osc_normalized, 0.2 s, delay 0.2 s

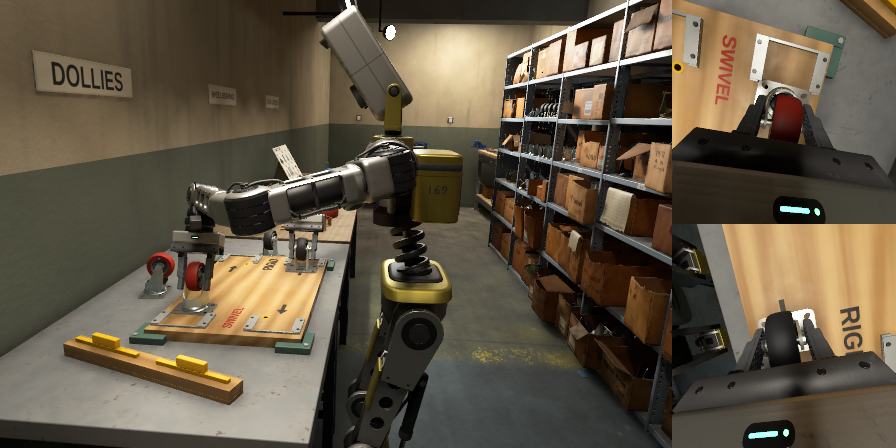R 278 -118 69, 0 39 -92, 100 0 0, 52. L 483 199 82, 0 38 -92, 100 0 0, 49. Base. Camera 98 1209 470, 6 -97 -22, -100 -7 3

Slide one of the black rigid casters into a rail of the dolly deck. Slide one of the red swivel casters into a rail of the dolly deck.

[0.000, 0.000, 0.000, 0.000, 0.000, 0.000, 0.24, -0.003, -0.002, -0.005, 0.011, -0.007, 0.012, 0.31, 0.000, 0.000, 0.000]
